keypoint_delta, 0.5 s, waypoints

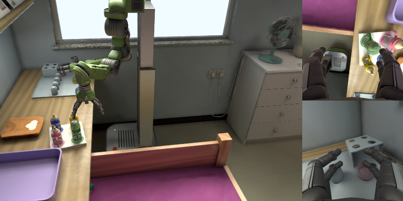R -719 894 1846, -98 18 7, 9 14 99, 54, tips 18 -35 147, 18 35 147, -18 34 147, -18 -35 147. L -317 783 1077, 0 100 0, -97 0 -25, 126, tips 18 74 147, 18 -74 147, -18 -74 147, -18 74 147. Base. Camera 977, 2 54 84, 100 -3 0

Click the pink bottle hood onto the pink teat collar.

R504474500502506503501505494t500500500i500500500m500500500r500500500 L499500500 B500500500
